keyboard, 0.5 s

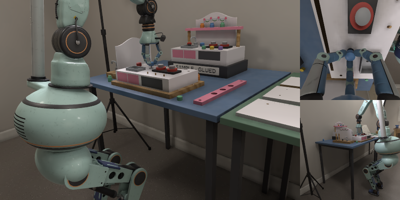R -8 194 1133, 1 100 0, -97 1 -25, 20, tips 0 -18 146, 16 10 145, -16 8 146. Base. Camera 1060, -2 32 95, 100 7 0

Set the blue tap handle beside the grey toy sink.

> f5 x15
